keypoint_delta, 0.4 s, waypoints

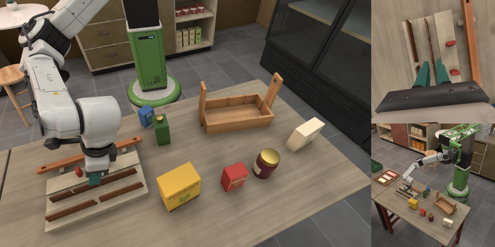R -256 493 243, -35 93 -14, -38 0 93, 20. Base. Camera 571, -1 75 66, 100 1 0

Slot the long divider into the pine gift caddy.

R494519496500501499500501498 B500500500
